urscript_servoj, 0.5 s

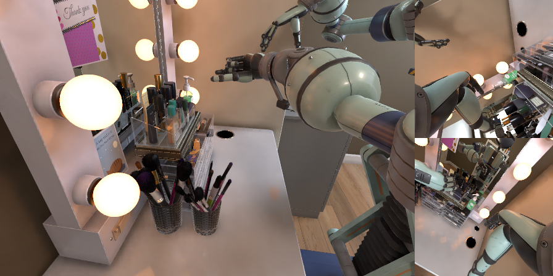R joints 59 72 -33 138 -109 96 -125, 428 -295 394, -1 0 -100, 100 0 -1, 96, tips 15 -12 123, 21 106 124, 4 106 125, -13 107 122. L joints 68 26 -81 110 -3 -46 -10, 621 -59 347, 98 0 -17, 0 100 0, 43, tips 15 -7 124, 15 -86 126, 6 -44 74, -10 -40 66. Torso joints 464. Camera 553 539 482, 14 -86 -49, -99 -16 1
servoj([1.0291, 1.2546, -0.5723, 2.4046, -1.9012, 1.6726, -2.1820]) # right
rq_move(0) # right
set_thumb([0.015, -0.012, 0.123]) # right
set_index([0.021, 0.106, 0.124]) # right
set_middle([0.004, 0.106, 0.125]) # right
set_ring([-0.013, 0.107, 0.122]) # right
servoj([1.1890, 0.4543, -1.4116, 1.9217, -0.0473, -0.8003, -0.1709]) # left
rq_move(142) # left
set_thumb([0.015, -0.007, 0.124]) # left
set_index([0.015, -0.086, 0.126]) # left
set_middle([0.006, -0.044, 0.074]) # left
set_ring([-0.010, -0.040, 0.066]) # left
set_torso([0.464])

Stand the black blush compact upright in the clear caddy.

halt
